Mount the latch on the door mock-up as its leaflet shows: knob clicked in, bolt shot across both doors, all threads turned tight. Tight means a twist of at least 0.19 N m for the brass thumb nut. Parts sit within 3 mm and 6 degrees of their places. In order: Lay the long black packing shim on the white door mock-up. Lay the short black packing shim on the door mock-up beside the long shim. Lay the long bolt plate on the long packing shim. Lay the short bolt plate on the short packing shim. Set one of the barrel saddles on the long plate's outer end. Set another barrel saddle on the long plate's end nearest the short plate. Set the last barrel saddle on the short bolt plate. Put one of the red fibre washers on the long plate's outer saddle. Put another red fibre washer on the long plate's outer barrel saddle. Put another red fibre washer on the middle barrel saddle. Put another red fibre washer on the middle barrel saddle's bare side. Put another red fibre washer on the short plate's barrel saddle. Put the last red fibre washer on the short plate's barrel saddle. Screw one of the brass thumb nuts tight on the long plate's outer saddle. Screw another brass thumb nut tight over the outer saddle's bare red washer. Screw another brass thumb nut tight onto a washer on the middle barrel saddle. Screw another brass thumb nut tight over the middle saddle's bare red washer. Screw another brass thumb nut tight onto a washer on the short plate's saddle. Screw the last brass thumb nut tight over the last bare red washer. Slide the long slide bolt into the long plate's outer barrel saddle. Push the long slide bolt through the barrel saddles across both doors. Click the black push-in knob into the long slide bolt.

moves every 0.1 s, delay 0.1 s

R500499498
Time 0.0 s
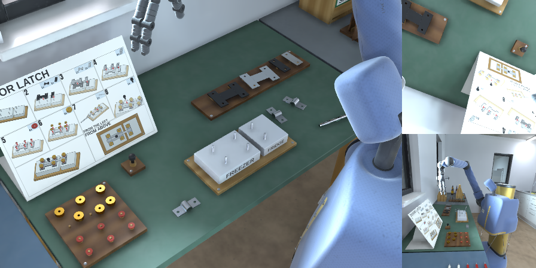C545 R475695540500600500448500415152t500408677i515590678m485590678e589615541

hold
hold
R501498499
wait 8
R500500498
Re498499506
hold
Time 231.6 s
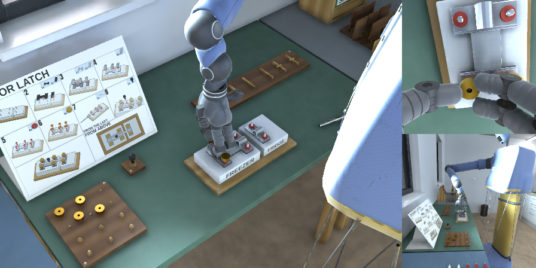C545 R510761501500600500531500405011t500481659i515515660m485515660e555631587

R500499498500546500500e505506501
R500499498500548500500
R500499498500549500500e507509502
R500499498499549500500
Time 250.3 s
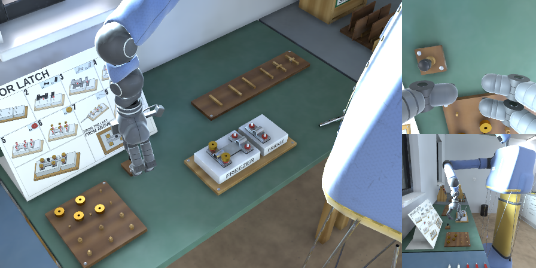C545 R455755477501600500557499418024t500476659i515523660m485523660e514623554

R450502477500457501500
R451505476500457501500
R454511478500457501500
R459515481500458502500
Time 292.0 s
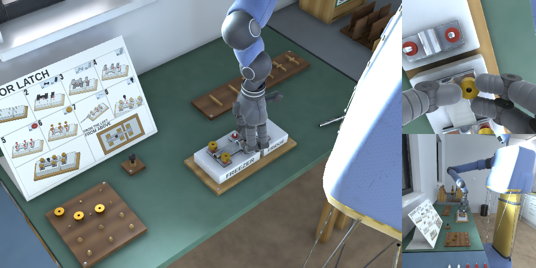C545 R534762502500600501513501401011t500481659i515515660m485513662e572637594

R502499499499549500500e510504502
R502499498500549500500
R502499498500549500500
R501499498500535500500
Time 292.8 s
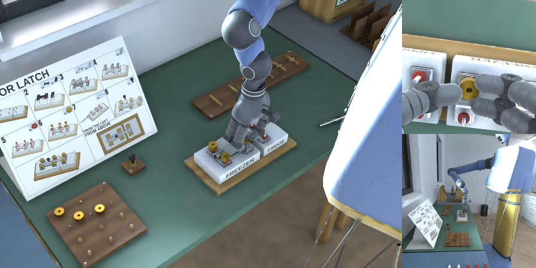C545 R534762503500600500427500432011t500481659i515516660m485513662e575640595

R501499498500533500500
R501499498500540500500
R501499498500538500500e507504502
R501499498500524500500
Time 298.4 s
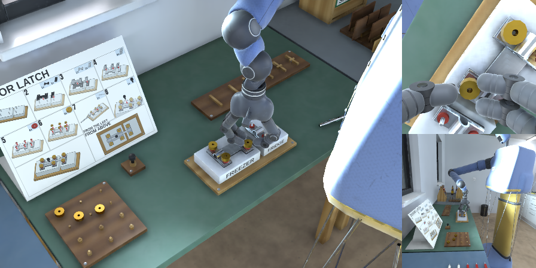C545 R534762503500600500406500533021t500476658i515519660m485520661e577643594

Rm500501499
hold
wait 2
R500499498500480500500e501496502
R500499498500460500500
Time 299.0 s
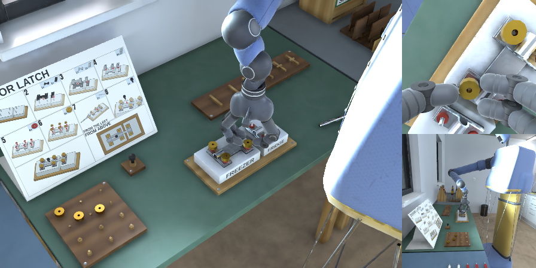C545 R534762502500600500403500523021t500477658i515521660m485521660e577643594

R500498499500452501500
R501499499500452500500e501494502
R501499499501452500500
R500499498501451500500e497494501
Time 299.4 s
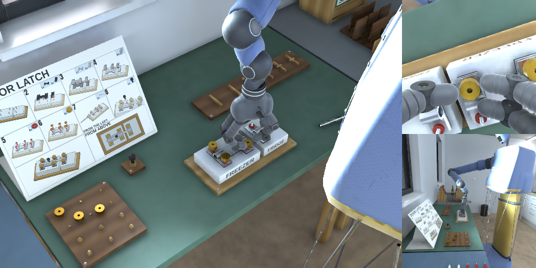C545 R534762503500600500411500454021t500477658i515521660m485521660e575641595

R500499499500451500500
R500499499500452500500e500492502
R501499499500452500500
R500498498500451500500
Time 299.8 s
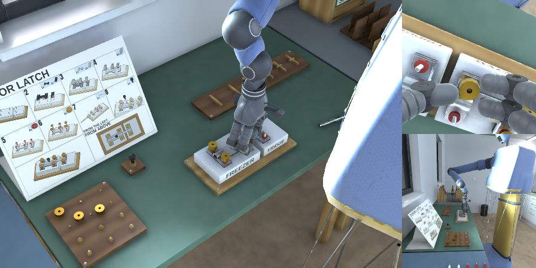C545 R534762503500600500462500407022t500477658i515521660m485521660e574638595

R500498498500451500500e499494501
R500498499500451500500
R500499499501451500500
R501499498501452500500e498493502
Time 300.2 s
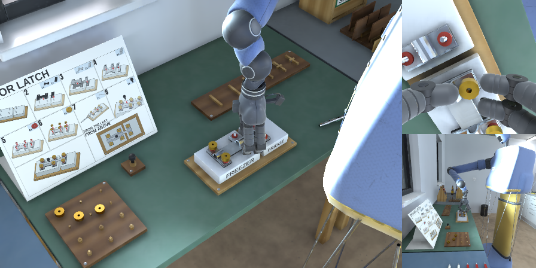C545 R534762503500600500533500406022t500477658i515521660m485521660e572636594

R501499498500452500500
R500499499500451500500e500493502
R500499499500452500500t500501500i500499500
R500499499500452500500t500503499i500497499m500498499e499492502
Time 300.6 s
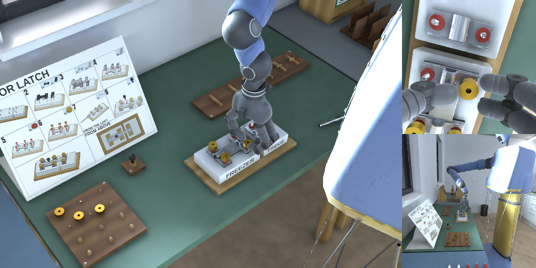C545 R534762503500600500586500450021t500477658i515521660m485521660e570633594

R500499498500452500500t500501500i500499500m500499500
R500498498500451500500t500503499i500497499m500497499
R501498499500454500500t500502500i500497500m500497500e500493501
R501499499500471501500t500504500i500495500m500496500
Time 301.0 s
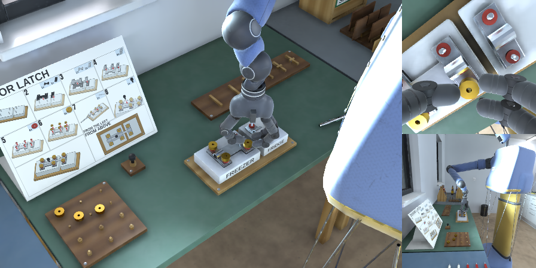C545 R534762503500600500599500517017t500479658i515518660m485519659e568630594

Rt500499501m500496501
R501499498500498500500i500495500m500496500
Rt500498500i500495500m500495500
Ri500501500m500495500
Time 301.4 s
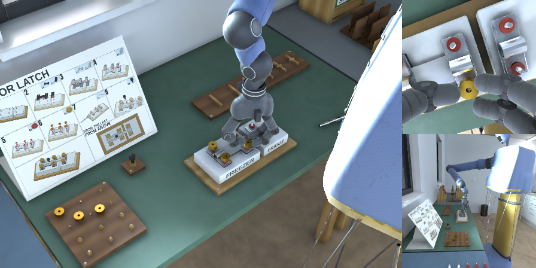C545 R534762502500600500596500527013t500478659i515514660m485514660e568630594

R500499499500504500500i500501500m500495501
R499499499500517500500t500508497i500495497m500496498
R499499499500532500500t500515493i500488494m500491494
R499499499500540500500t500520489i500484492m500486490e506504501
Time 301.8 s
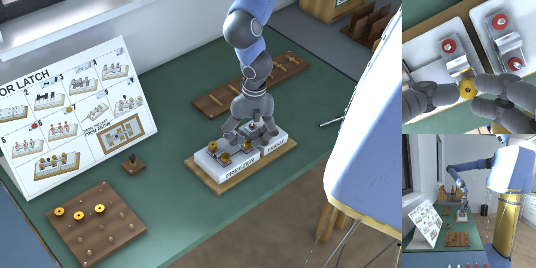C545 R534761502500600500600500504012t500479659i515514660m485514661e569631594

R500500499500539500500i500484491
R500500499500525500500t500520488i500482491m500483489
hold
hold
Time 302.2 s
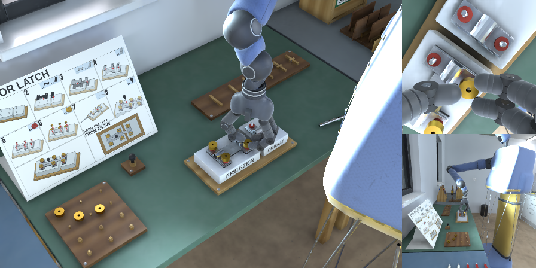C545 R534761502500600500594500467012t500480659i515515660m485514661e570632594

hold
R500500499500520500500
R500500499500540500500e506504501
R501500499500549500500
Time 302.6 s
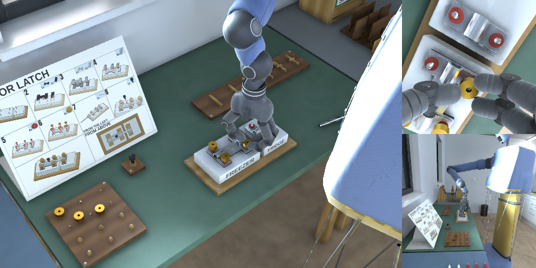C545 R534761502500600500582500443012t500480659i515515660m485514662e570633594

R501500499500550500500
R501500499500538500500
R501500499500518500500
hold
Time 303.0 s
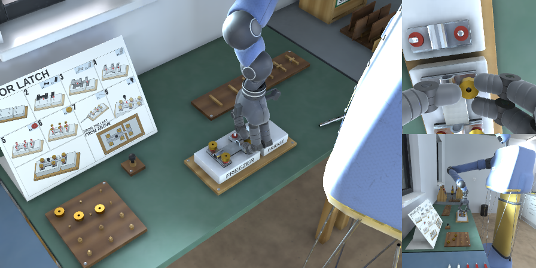C545 R534761502500600501542501409012t500480659i515514661m485514662e571635594

hold
R501500499499519500500e508501503
R501500499499540500500
R501500499500549500500
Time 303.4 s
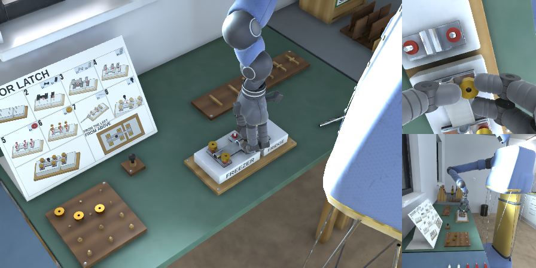C545 R534761502500600500516500401012t500480659i515514661m485514662e572636595

R501500499500550500500e509506502
R501500499500537500500
R501500499500518500500
hold
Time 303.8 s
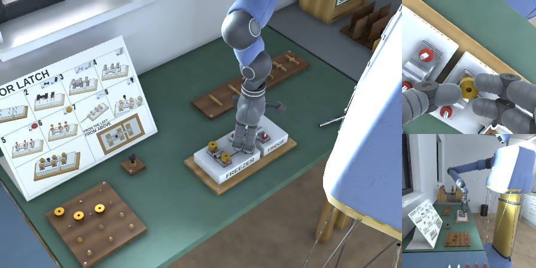C545 R534761503500600501464501407012t500480659i515515661m485514662e573638594

hold
R501500499500519500500
R501500499500540500500e509504503
R501500499500549501500
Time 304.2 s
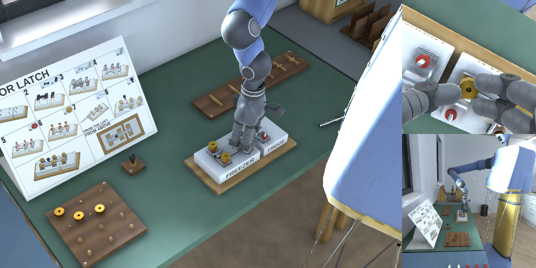C545 R534761503501600500440501420012t500480659i515515661m485514662e574639594

R501500499500549501500e510506502
R501500499500537500500
R501500498500518500500
hold
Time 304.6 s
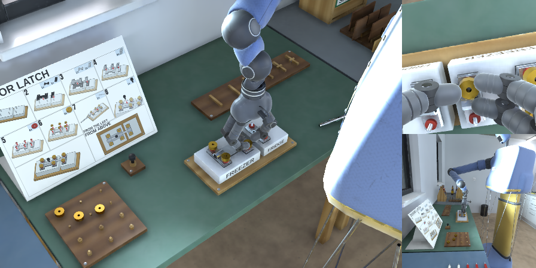C545 R534761503500600500408500460012t500480659i515514661m485514662e575641594

hold
R501500498500520500500
R501500498500540500500e508504502
R501500498500549500500
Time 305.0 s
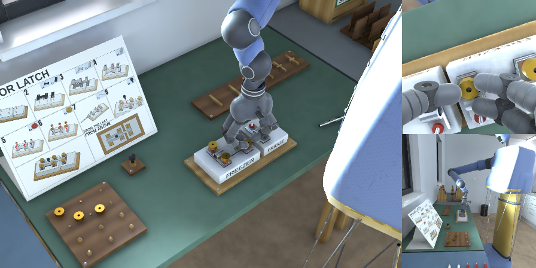C545 R534761503500600500401500487012t500480659i515514661m485514662e576641595

R501500498500549501500
R501500498500538501500e507504501
R501500498500518500500
hold
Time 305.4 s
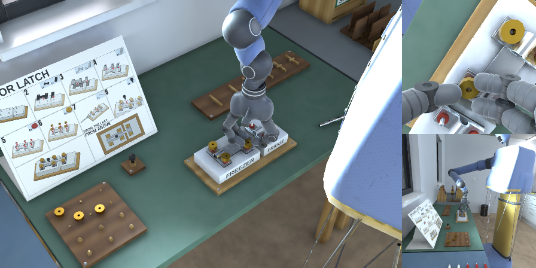C545 R534761503500600500407500538012t500480659i515514661m485514662e577643595

hold
R500499499
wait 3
Rt500516490i500485492m500486492
Rt500506496i500494497m500495497
Rt500499500i500501500m500501500
Rt500498500i500502500m500502500
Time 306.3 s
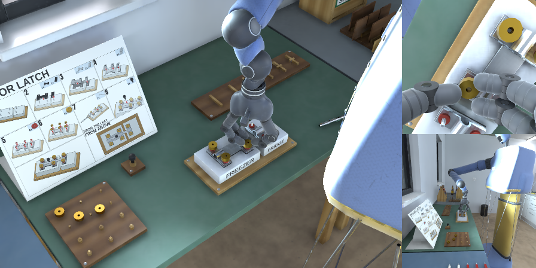C545 R534761503500600500407500537012t500480659i515514661m485514662e577643595

Rt500496500i500504500m500504500
Rt500495500i500505500m500505500
Rt500498500i500506500m500507500
Rm500505499
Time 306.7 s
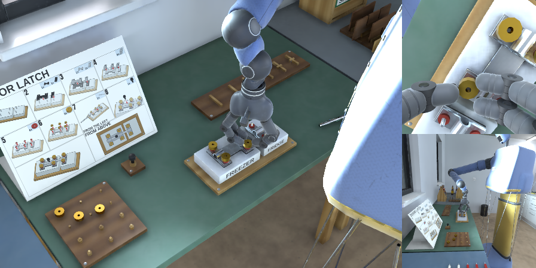C545 R534762503500600500407500538020t500476659i515518661m485518662e577643595

Rt500502500m500503499
Rm500500499
Rt500501499i500500499
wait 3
R501499498501480500500
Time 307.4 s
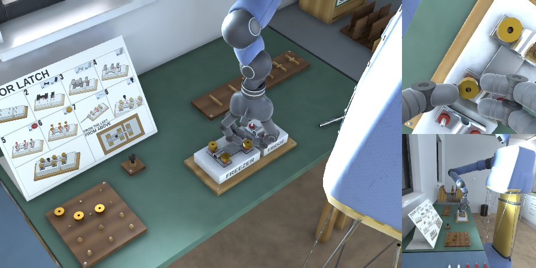C545 R534762503500600500407500538021t500477658i515521660m485521661e577643595

R501500498501460500500
R501500498500452500500t500502499i500498499m500497498e500495501
R501499498500451500500t500502500i500498500m500498499
R500498498500451500500t500503499i500498499m500497499
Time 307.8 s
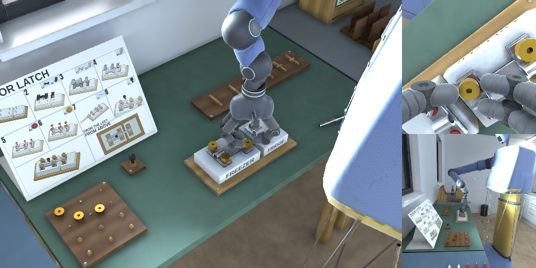C545 R534762503500600500401500484020t500478658i515521660m485520660e576641595

R500499499500454500500t500502501i500498501m500498501e500493502
R500499499500471500500t500504501i500496501m500496501
R500498499500489500500m500496501
R500498498500498500500t500499500i500495500m500495500
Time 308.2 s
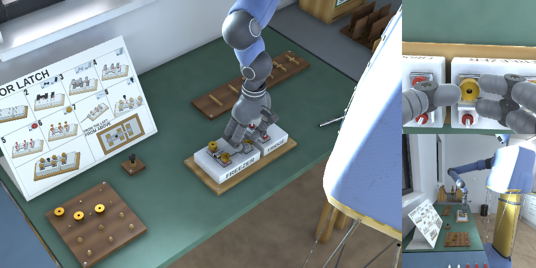C545 R534762502500600500423500436014t500480659i515518660m485517660e575639595

Ri500494500m500495500
Rm500500499
Ri500498499
Rt500508496i500495496m500494496
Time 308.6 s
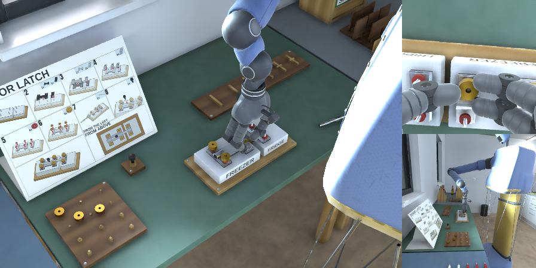C545 R534762502500600500423500436012t500479659i515513661m485514660e574639595

R501499499500502500500t500514493i500491494m500489495
R501499499500510500500t500511495i500493496m500491497
R501499499500519500500t500511494i500491495m500490496
R500499499500523500500t500513493i500490494m500488494
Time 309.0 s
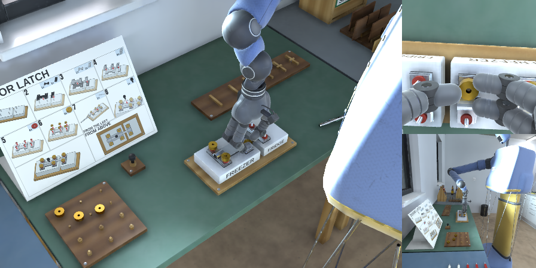C545 R534762502500600500418500443011t500481659i515513661m485515660e575640595

R500499499500522500500t500514491i500489493m500486492
R500499499500514500500t500516490i500488492m500484491
R500499499500506500500t500518489i500486492m500483491
Rt500519488i500486491m500482490
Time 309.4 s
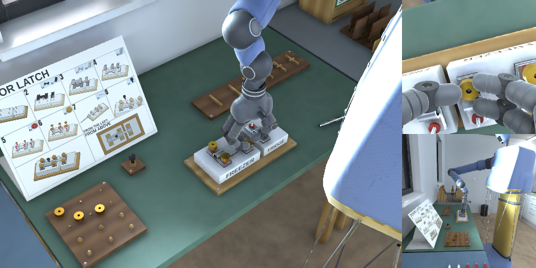C545 R534762502500600500406500465011t500481659i515513660m485515660e576641595

hold
hold
R500499499500505500500
R500499499500509500500e503498501
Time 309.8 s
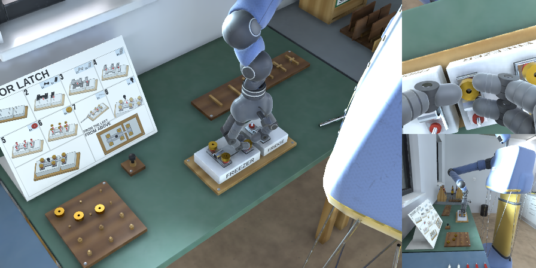C545 R534762502500600500406500467011t500481659i515513661m485515661e576641595

R500499499500512500500
R500499499500511500500
R501499499500507500500
hold
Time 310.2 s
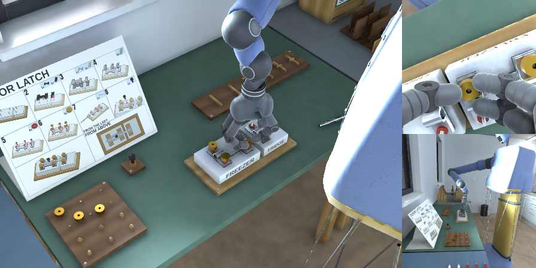C545 R534762502500600500402500479011t500481659i515513661m485515661e576641595

hold
Rt500514491i500489493m500486492
Rt500505497i500496498m500495498
Rt500499500i500501500m500501500
Rt500498500i500502500m500502500
Rt500496500i500504500m500504500
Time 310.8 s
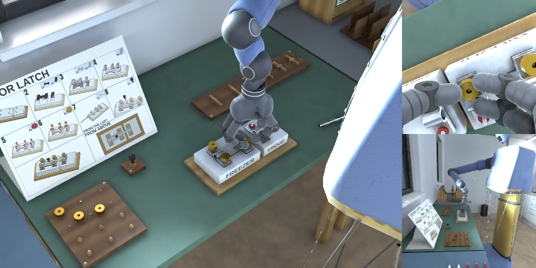C545 R534762502500600500402500480012t500480659i515513661m485516661e576641595

R500499499t500495500i500505500m500505500
Rt500498500i500507500
Ri500505500
Rt500501500
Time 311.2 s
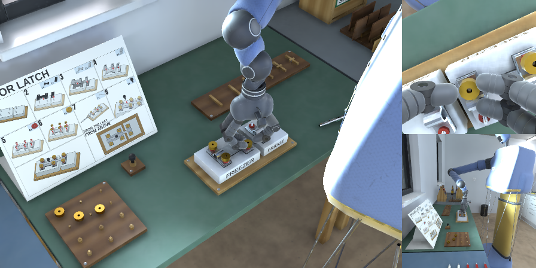C545 R534762502500600500402500481021t500476659i515519661m485520661e576641595

Rt500501500
Rm500500499
hold
hold
Ri500500499
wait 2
R498491498t500498500i500502500m500502500
R494484495501498500500e486480501
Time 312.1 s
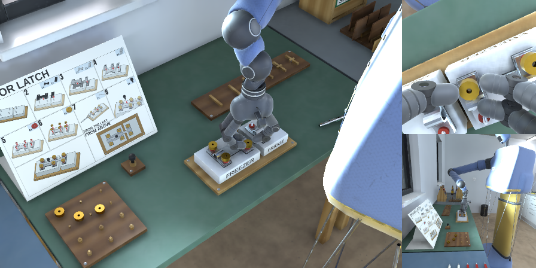C545 R534761502500600500402500481021t500477659i515521660m485521660e576641595

R480483489501494500500e468474495
R466487482500488500500i500501500e458478487
R456491477500481500500
R452494475500476500500
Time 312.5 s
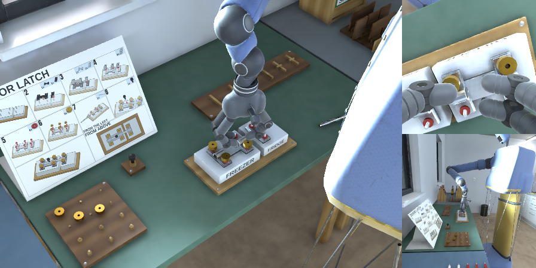C545 R524756497500600500405500468024t500476659i515523660m485523660e558632589

R450496475500474500500
R449497474500473500500e457495473
R450498474500473500500e458493472
R450498474500473501500
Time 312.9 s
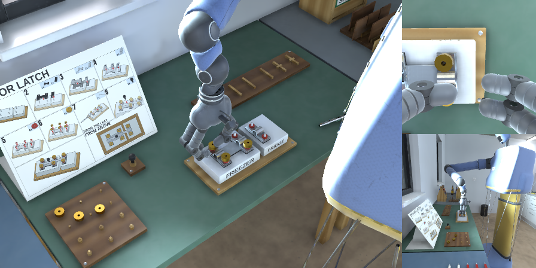C545 R502755487501600500424500435025t500476659i515523660m485523660e539630577

R449498474500473501500
R449498474500472501500
R449499474500472501500e464493466
R450499474500473501500e466492466
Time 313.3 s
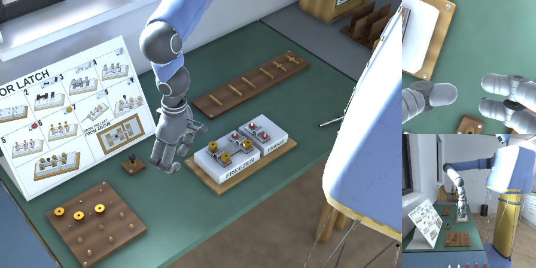C545 R480754477501600500456500410025t500476659i515523660m485523660e523628563

R449498474500473501500e467492464
R450498475500473501500e470492465
R449499475500473501500e470491462
R450501474500473501500
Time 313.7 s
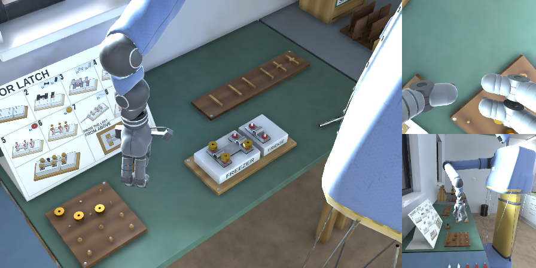C545 R459754467501600500494500400025t500476659i515523660m485523660e509624547

R449502474500472501500
R451505475500472501500e476505457
R454510476500473502500
R460516479500473502500
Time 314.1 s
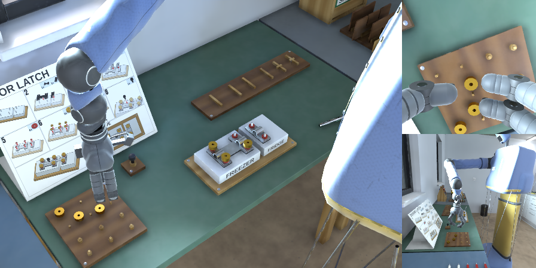C545 R437757456501600500534499406025t500476659i515523660m485523660e498624528

R469520484500475502500
R480522489500478501500
R490520495500484501500
R497515498500490501500
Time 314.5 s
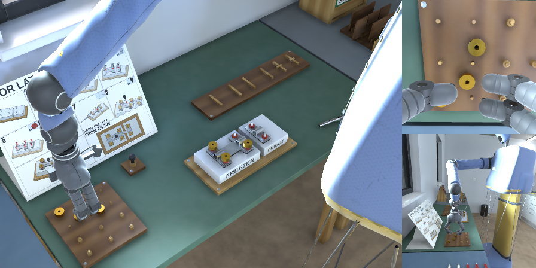C545 R425765450501600500564499423025t500476659i515523660m485523660e493627515

R500507499
R501501499
hold
R501499500
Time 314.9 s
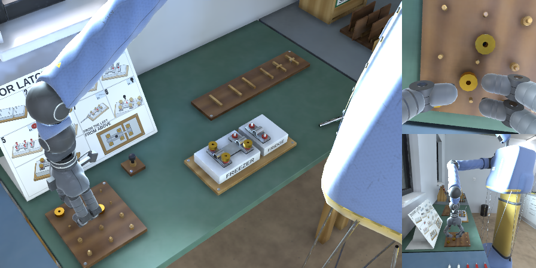C545 R424768450501600500569499427025t500476659i515523660m485523660e493628514

hold
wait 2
R501499500
hold
hold
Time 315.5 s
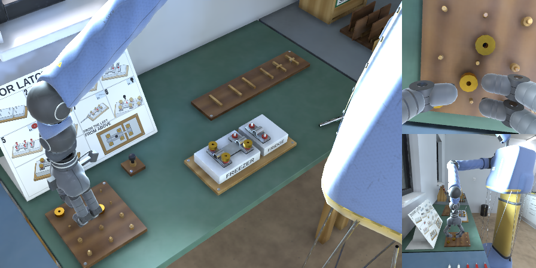C545 R425769450500600500569500427025t500476659i515523660m485523660e493628515

hold
R500502499501503500500
R500504499501505500500
R501506498500505500500
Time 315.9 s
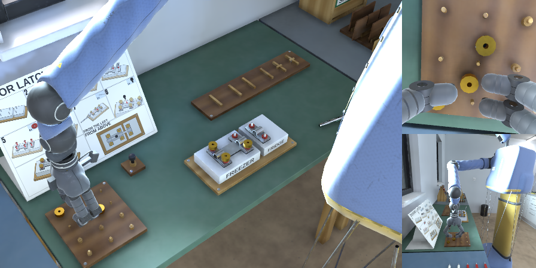C545 R424770450500600500566500425025t500476659i515523660m485523660e493629514

R501507499500504501500
R501508499
R501506499
R500503499
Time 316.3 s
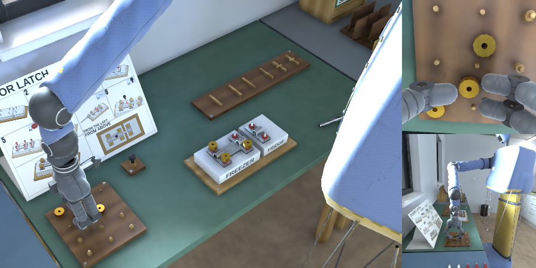C545 R424773450500600500563500422025t500476659i515523660m485523660e493632514

R500501499
R501500499
Rt500505500i500496500m500496500
Rt500506500i500495500m500495500
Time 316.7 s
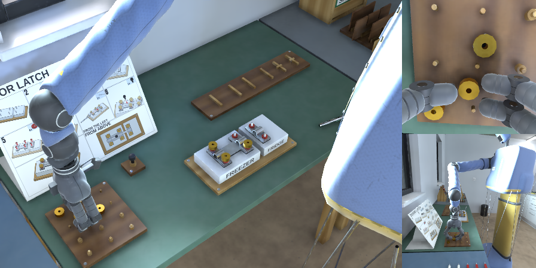C545 R424774450500600500563501423024t500476659i515522660m485522660e493632514

Ri500495500
Rt500504500i500495500m500495500
Rt500503500i500495500m500495500
Rt500498500i500495500m500500501
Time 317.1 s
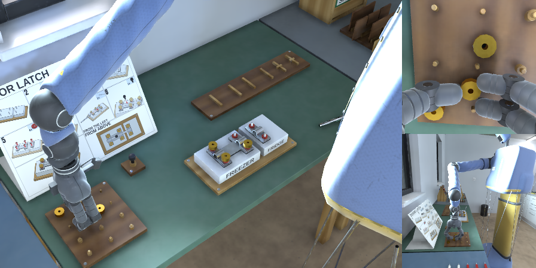C545 R424773450500600500563501423013t500481660i515516660m485518660e493632514

Rt500498499i500495500m500501500
Ri500494499
Ri500495499m500501499
Ri500495500
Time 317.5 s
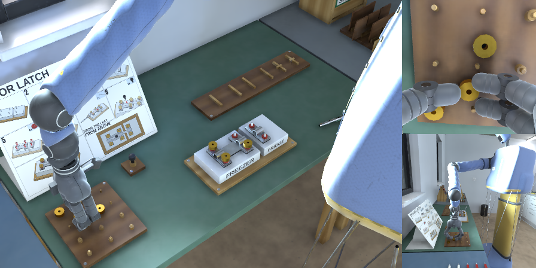C545 R424774450500600500563501423013t500479659i515511660m485518660e493632514

Rt500502500i500500499m500499500
Rt500504499i500500499m500497499
Ri500500499
Rm500497499
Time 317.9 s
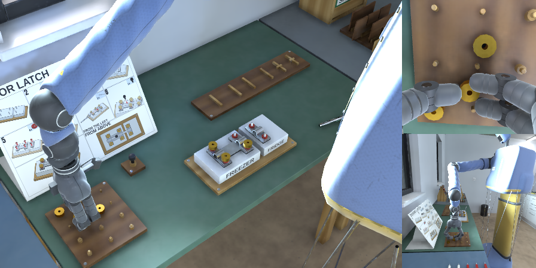C545 R424774450500600500563501423011t500480659i515510659m485518660e493632514

hold
Rt500503499i500499500m500496499
hold
Rt500504498i500498499
Rt500505498m500495498
hold
